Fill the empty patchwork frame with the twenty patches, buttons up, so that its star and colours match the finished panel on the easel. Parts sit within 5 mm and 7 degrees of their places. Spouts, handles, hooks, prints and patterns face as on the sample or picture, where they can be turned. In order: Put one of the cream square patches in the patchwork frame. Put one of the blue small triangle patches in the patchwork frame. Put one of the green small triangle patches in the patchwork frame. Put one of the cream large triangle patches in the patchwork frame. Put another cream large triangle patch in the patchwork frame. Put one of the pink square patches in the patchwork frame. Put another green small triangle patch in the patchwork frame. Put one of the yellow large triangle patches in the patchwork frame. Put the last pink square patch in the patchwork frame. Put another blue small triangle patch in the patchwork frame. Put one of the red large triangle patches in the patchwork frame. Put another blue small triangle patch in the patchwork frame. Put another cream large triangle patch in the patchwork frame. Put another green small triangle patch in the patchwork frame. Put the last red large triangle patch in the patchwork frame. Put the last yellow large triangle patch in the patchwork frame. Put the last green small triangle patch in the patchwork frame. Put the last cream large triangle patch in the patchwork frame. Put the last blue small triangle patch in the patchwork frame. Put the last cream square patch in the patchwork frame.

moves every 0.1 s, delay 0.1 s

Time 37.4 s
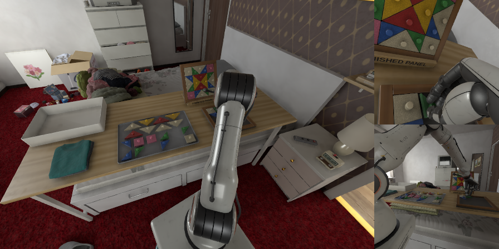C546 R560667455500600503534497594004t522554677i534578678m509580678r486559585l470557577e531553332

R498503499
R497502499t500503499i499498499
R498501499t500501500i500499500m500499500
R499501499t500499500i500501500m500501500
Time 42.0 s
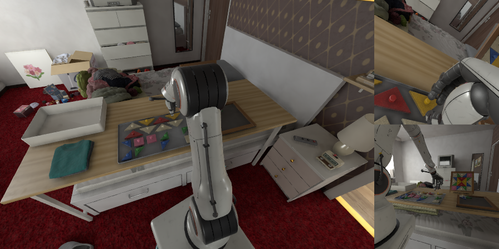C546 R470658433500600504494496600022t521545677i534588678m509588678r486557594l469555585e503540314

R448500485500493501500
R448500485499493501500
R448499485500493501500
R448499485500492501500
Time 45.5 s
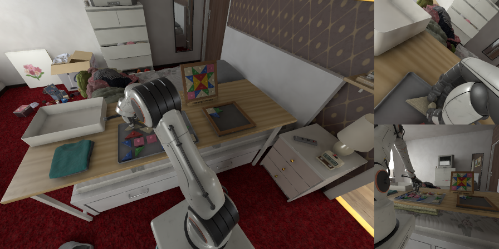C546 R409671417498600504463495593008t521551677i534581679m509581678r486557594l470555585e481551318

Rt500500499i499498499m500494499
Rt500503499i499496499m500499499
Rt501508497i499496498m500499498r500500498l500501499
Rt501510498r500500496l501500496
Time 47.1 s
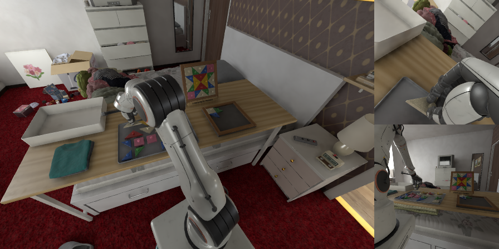C546 R412660418498600505466495594005t521552677i534578679m509579678r486558585l469557577e486545314

R542489504499513499500t501506498
R550495505500515500500
R555498505500516500500
R556499506500517499500
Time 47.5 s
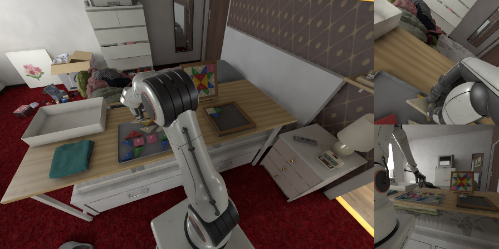C546 R431656419498600505486495599005t521553677i534578679m509579678r486558586l469557578e493541310

R555500506500517499500
R555501506500517499500
R556500506500517499500
R556500505499517499500
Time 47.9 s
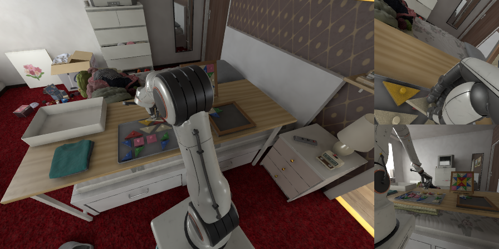C546 R454656422499600505511495599005t521553677i534578679m509579678r486558586l469557578e499538308

R556499506499517499500
R556500506500517498500
R556500506500517498500
R556500505500517499500
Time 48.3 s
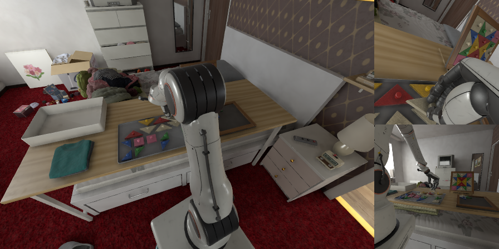C546 R479656424501600504536496593005t521553677i534578678m509579678r486558586l469557578e504537308

R555500505500517499500
R556499506500517499500
R556499506500517499500
R555500506500517499500
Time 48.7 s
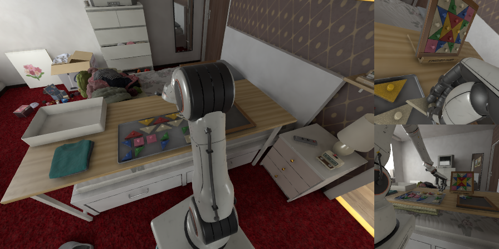C546 R503656427501600503558497581005t521553677i534578678m509579678r486558586l469557578e509537310

R556500506500517498500
R556501506500517498500
R555503506500517499500
R554505506500517499500
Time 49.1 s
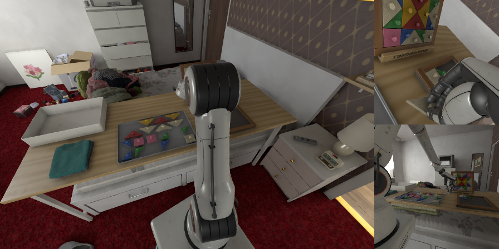C546 R527656429502600503577497564005t521553677i534578678m509579678r486558586l469557578e513540315

R551508505500517499500
R543509504500515498500
R534508504500513498500
R522506503501509499500
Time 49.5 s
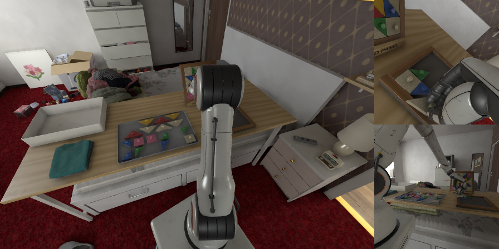C546 R547660431503600501590497544004t521553677i534578678m509579678r486558586l469557578e518544322

R511504501501506499500
R504501499
R501500500500501499500
hold
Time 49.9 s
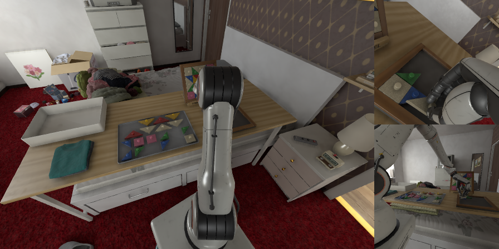C546 R552662431504600502593496537004t521553677i534578678m509579678r486558586l469557578e518545324

R500499499
hold
R499500499
R498503499500501500500
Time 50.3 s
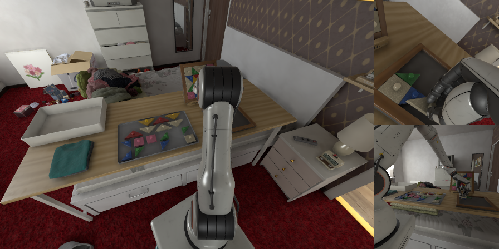C546 R552662431504600502593496537004t521553677i534578678m509579678r486558586l469557578e518545325

R498505499
R498507498500501500500
R499509498500501500500
R500509499
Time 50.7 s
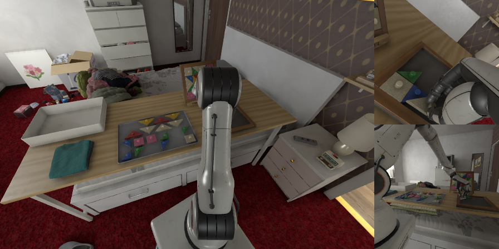C546 R551665431504600501593496535004t521553677i534578678m509579678r486558586l469557578e518547326

R500508499
R499505500
R498503501
R497502502
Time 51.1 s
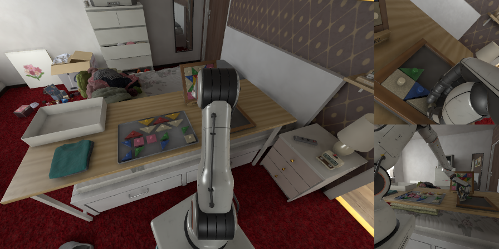C546 R551668432504600501594496535004t521553677i534578678m509579678r486558586l469557578e518548328

R498502501t501503500i499498500m500499500
R499502500t500499500i500499500m500499500
R500501499i500501500m500501500
Rt500498500i500502500m500502500
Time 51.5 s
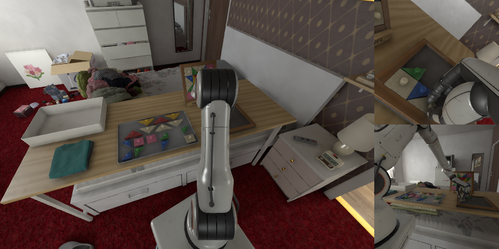C546 R550669432504600501594496535006t521552677i535579679m509579678r486558586l469557578e518548329

R500501499t500497500i500503500m500503500
Rt500496500i500503500m500503500
R500499499t500493500i500507499m500505499r500500503l500500502
R500498499i499507499l501498504
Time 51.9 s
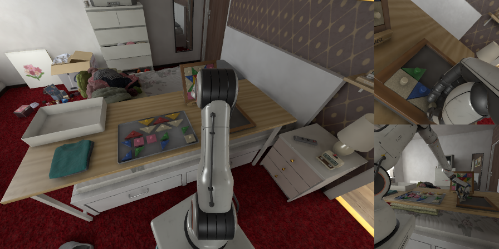C546 R550669432504600501594496535012t521550676i534583679m509583678r486558586l469557578e518548329

R500497499t501494500i499504499m500502500r500501504l501498504
Rt501498500i499500500r500500503l501498504
Rt500502500i500498500r500500503l500500503
Rt500503500
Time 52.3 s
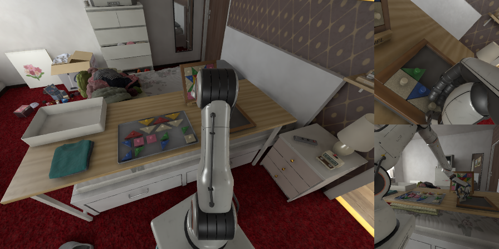C546 R550668432504600501594496535020t522545677i533586678m509585678r486558591l469555583e518548328

Rr500499502
Rl501500501
Rt500501500r500499502
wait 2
R499499498
hold
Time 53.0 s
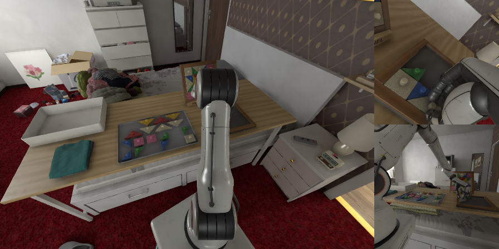C546 R550669432504600501594496535016t522548677i534585678m509585678r486557594l470555585e517548328

hold
hold
R500496499t500497500i500503500m500503500
R500492499
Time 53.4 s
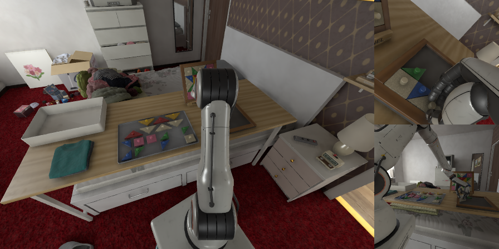C546 R550668432504600501594496535017t522547677i534586678m509586678r486557594l470555585e517548328

R498485498
R494481498500499500500
R485480497500497500500
R476483497500496500500
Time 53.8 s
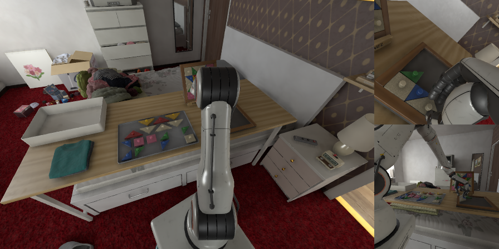C546 R547661432504600502593496537022t521545677i534588678m509588678r486557594l470555585e516545324

R464489495500494500500
R456494494500492500500
R451497494500491500500
R448499494500490500500
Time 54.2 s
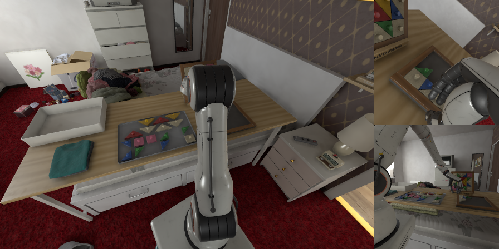C546 R529658430504600502588495547022t521545677i534588678m509588678r486557594l470555585e511543320

R448500493500490501500
R448500493499490501500
R448502494499490501500
R448504494500490501500
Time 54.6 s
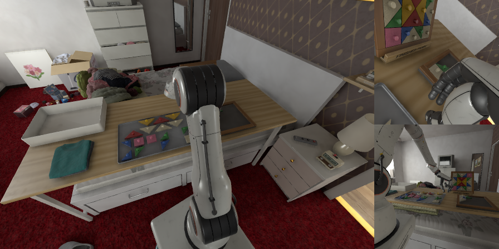C546 R506659428504600502580495560022t522545677i534588678m509588678r486557594l470555585e504542318

R451507494500490501500
R456508494500491501500
R464509496500492501500
R474507497500493501500
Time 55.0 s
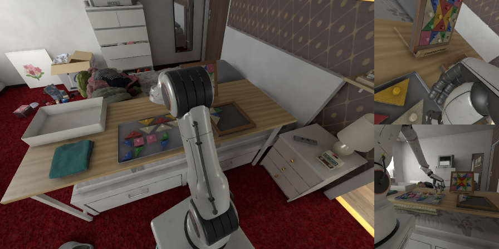C546 R486662426504600503571495570022t522545677i534588678m509588678r486557594l470555585e498543318

R486505498500495501500
R494502499
R498501499500499501500
hold
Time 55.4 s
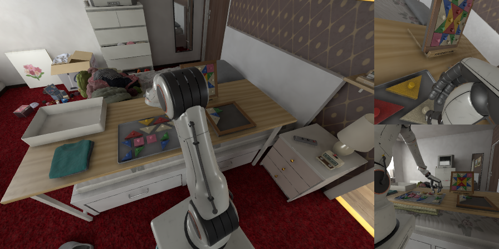C546 R481664426504600503568495574022t522545677i534588678m509588678r486557594l470555585e497544318

R501499499500500501500
hold
R501500500
R501504500
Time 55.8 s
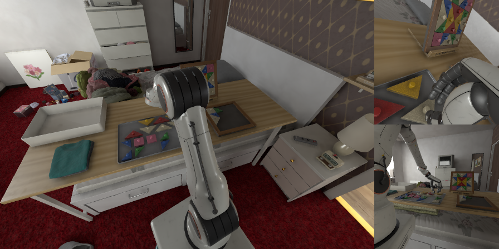C546 R481664426503600503568496574022t522545677i534588678m509588678r486557594l470555585e497544318

R500508500t500502500i500498500m500498500
R500512499t500503499i500499500m500498499r500500499l500500499
R500513499t500507499i500498500m500497499r500500496l500500496
R501510499t500501500i500501500m500499500r499500500l501500500
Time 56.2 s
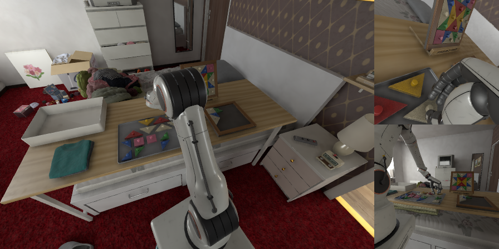C546 R481669426503600503568496574017t522548676i534587678m509586677r486557593l470555584e496545320

R501505499t500503500i500499500m500499500r500500499l501500499
R501502499t500497501m500500501r500500502l500500502
Rl500500501
hold
Rt500503500i500496500m500495500r500500501
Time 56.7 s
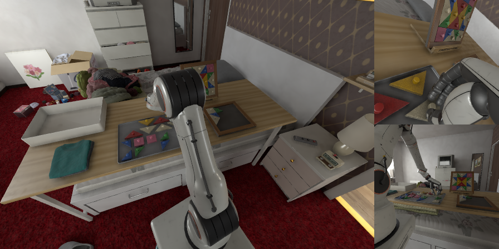C546 R481671426503600503568496574016t522549676i534586678m509586678r486557593l470555584e496546321

hold
Rt500504500i500496500m500494499
Rt500504500i500496500m500494500
Rt500504500i500496500m500495500
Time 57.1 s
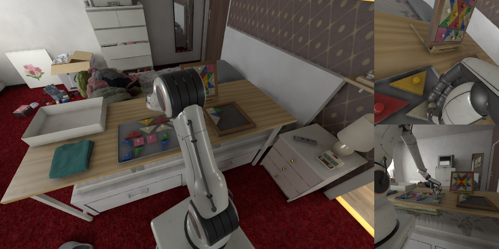C546 R481671426503600503568496574008t522552677i534582678m509580678r486557594l470555585e496546321

Rt500499500i500495500m500501500
Rt500503498i499499499m500499498r500500499
Rt500507498i499499499m500497498r500500496l501501497
Rt500506498i499500499l501501496
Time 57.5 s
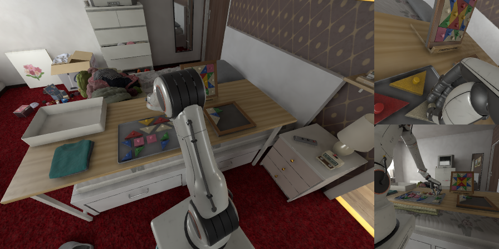C546 R481671426503600503568496574006t522552676i533580678m509579678r486557593l470556584e496546321

Rt500504499m500498499r500500496
Rr500500496l500500496
Rr500501496
Rl500501497
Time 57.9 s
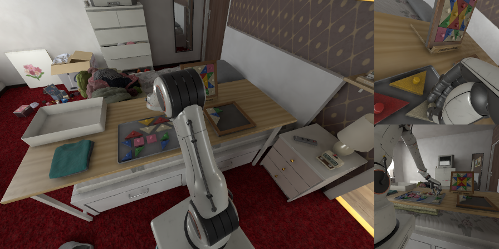C546 R481671426503600503568496574006t522553676i533581678m509579678r486557587l470556579e496546321

R500497500
R500493500r499501499
R502485500
R504475500
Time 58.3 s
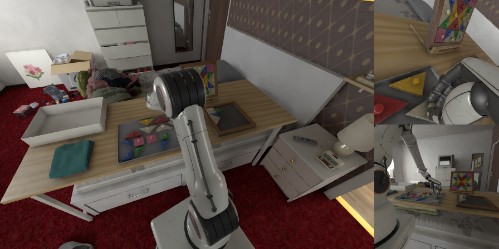C546 R481668426503600503568496574006t522553676i533581678m509579678r486558586l469557577e496545319

R510471503
R518473508
R529480513
R538488517
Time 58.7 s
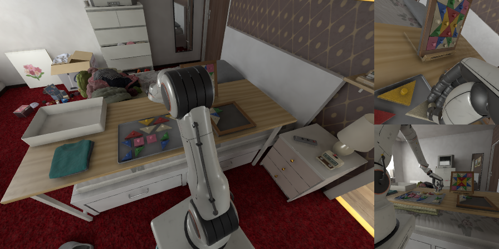C546 R489657430503600503568496574006t522553676i533581678m509579678r486558585l469557577e501542316

R545495519
R549499520
R551499521
R550499521
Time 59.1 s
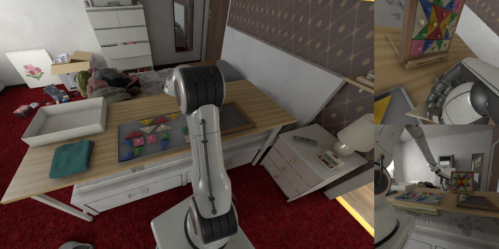C546 R510656438502600502568497574006t522553676i533581678m509579678r486558585l469557577e508543320

R551498522
R549499521
R550498522
R550499522
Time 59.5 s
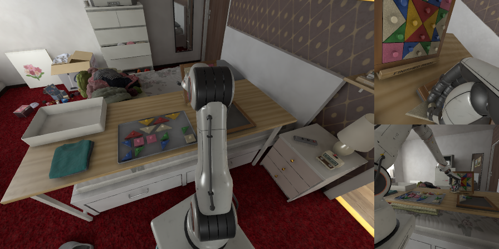C546 R532656448502600502567497574006t522552676i533581678m509579678r486558585l469557577e515546326

R550500522
R550502522
R548504521
R545506519
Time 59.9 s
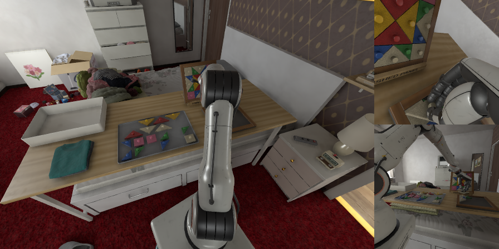C546 R554658457502600502567497574006t522553676i533581678m509579678r486558585l469557577e523553333

R539508516
R530507513
R519505508
R509502504
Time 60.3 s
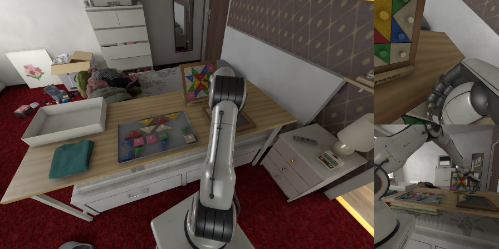C546 R568661463502600502568497574006t522553676i533581678m509579678r486558585l469557577e529559339

R502500501
hold
hold
hold
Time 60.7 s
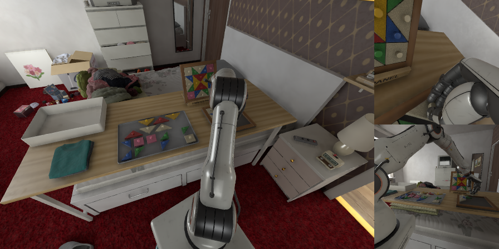C546 R568662464503600503568496574006t522553676i533581678m509579678r486558585l469557577e530560339

hold
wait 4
R499501498
R499503498500499499500
R499506498
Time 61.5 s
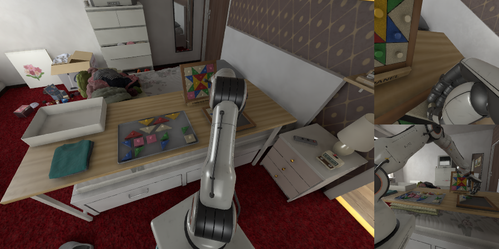C546 R568662463503600503568496574006t522553676i533581678m509579678r486558585l469557577e529560339

R500507498
R500508498
R500507498
R498506498
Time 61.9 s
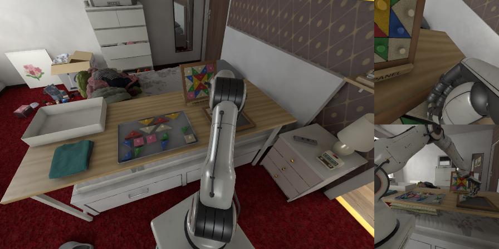C546 R568666463504600503567495574006t522553676i533581678m509579678r486558585l469557577e530561340

R497504498
R496503498
R496502498t500502500m500499500
R497501499t500501500i500499500
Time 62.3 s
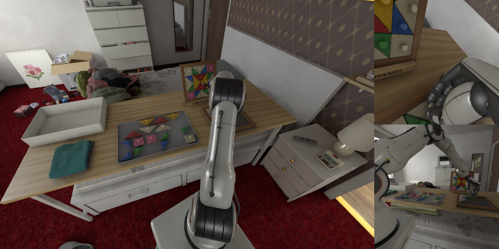C546 R567669463504600503567495574006t522552676i533581678m509579678r486558585l469557577e529561341

R498501499t500499500i500501500m500501500
Ri500502500
Rt500498500i500502500m500502500
Rt500497500i500503500m500503500
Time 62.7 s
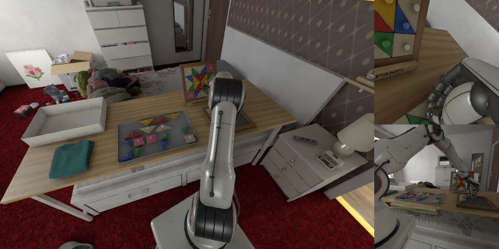C546 R566669463504600503567495574008t521552676i533583678m509581678r486558585l469557577e529562341

R500499499t500496500
R500498499t500496500i500501500
R500496498t500496501
hold
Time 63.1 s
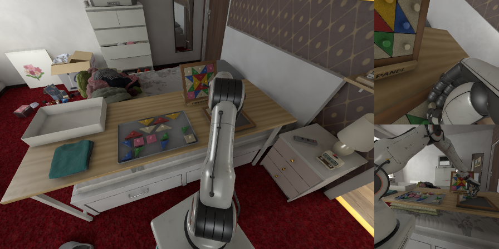C546 R566669463504600503567495574014t521548676i533585678m509583678r486558585l469557577e529561341

R500497499t500499500m500502500r500500503l500499502
Rt500501500r500498504
Rr500498505l500500504
Rr500499504l501500502
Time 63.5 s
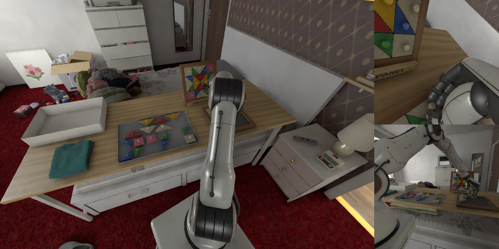C546 R567668463504600503567495574016t521548677i533584678m509585678r486557589l469556580e529561341

Rr500500503l501500502
Rt500497500i500503500m500503500r500500503l501500502
R500495499r500501502l500500502
R499491498l500500502
R497485497l500499502
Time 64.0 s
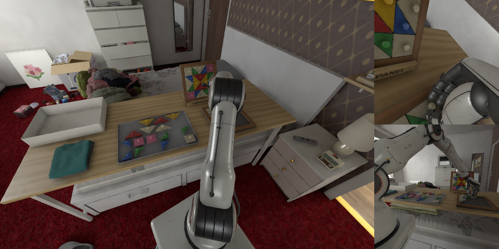C546 R567667463504600503567495574021t521546677i533587678m509588678r486557593l469557583e529561340

R494481496499499500500l501499501
R488479492499497500500l501499501
R480482487500496500500
R469488481500494500500
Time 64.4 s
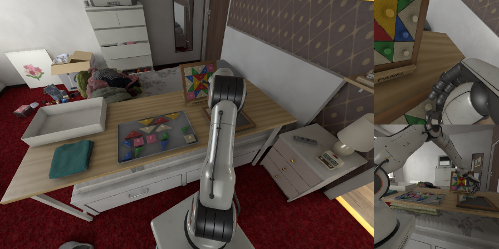C546 R563660461504600503565496576021t521545677i533587678m509588678r486557594l470555585e527555335

R461494477500493500500
R456498474500492500500
R455499472499491500500
R454499472499491501500
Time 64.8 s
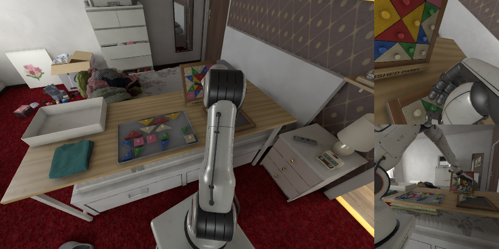C546 R546658451504600504556495583021t521545677i533587678m509588678r486557594l470555585e520546326

R453499472499491501500
R454500472499491501500
R454500472499491501500
R454500472499491501500
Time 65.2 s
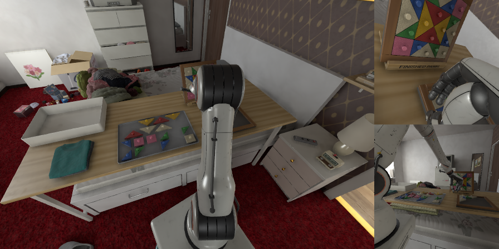C546 R525658440503600504544495589021t521545677i533587678m509588678r486557594l470555585e515540316

R454500473499491501500
R454500473499491501500
R454500472499491501500
R453500472499491501500
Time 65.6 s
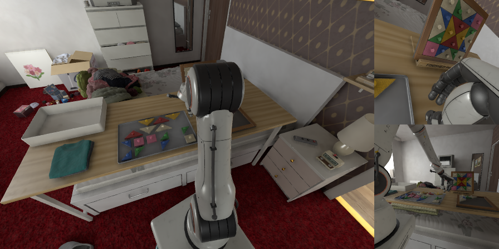C546 R505658429503600504532495595021t521545677i533587678m509588678r486557594l470555585e511536308

R453500473499491501500
R454500473499491501500
R455500473499491501500
R455500473499491501500
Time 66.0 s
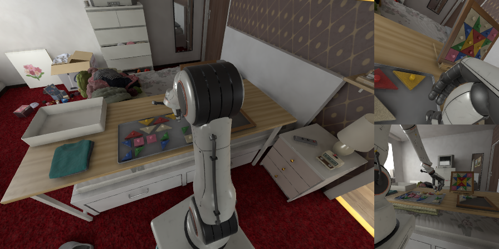C546 R484658418502600504519495598021t521545677i533587678m509588678r486557594l470555585e508534301

R454500473499490501500
R454500473499490501500
R453500473499491502500
R454501473500491502500
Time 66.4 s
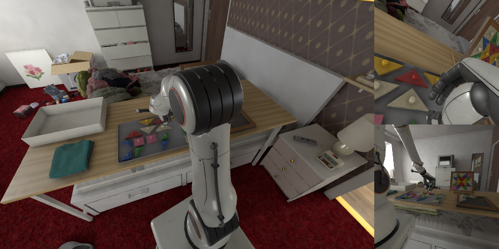C546 R464658406502600504505495600021t521545677i533587678m509588678r486557594l470555585e505533296

R455501474500491501500
R454502473499491501500
R454504473499491501500
R457507475499491501500
